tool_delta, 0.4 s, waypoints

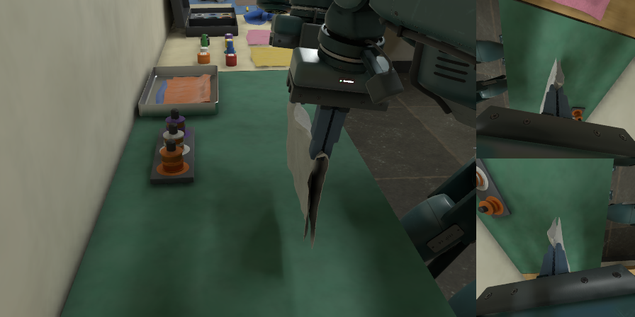R 93 267 756, -13 97 -18, 99 14 5, 2. L 99 265 555, -14 98 16, -99 -14 -5, 2. Base. Camera 449, -1 45 89, 100 1 0

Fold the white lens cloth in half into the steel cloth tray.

R545491492502500500498 L456510508497499500498 B500500500
